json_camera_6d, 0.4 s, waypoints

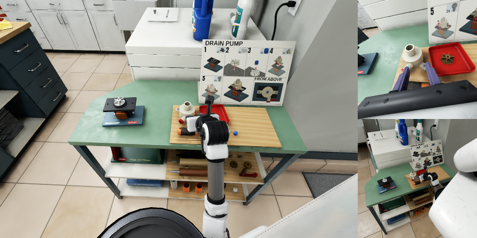R 68 -10 687, -15 -22 96, 98 -13 13, 41. Base. Head -24 48. Camera 591, 0 -67 -74
{"arm": {"position": [0.068, -0.010, 0.687], "rotation": [-0.095, -0.968, -0.231, 0.984, -0.127, 0.127], "gripper": 0.041}, "base": [0.000, 0.000, 0.000], "head": [-0.412, 0.838]}

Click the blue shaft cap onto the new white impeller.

{"arm": {"position": [0.199, 0.028, 0.683], "rotation": [0.044, -0.974, -0.224, 0.998, 0.053, -0.035], "gripper": 0.037}, "base": [0.000, 0.000, 0.000], "head": [-0.412, 0.838]}
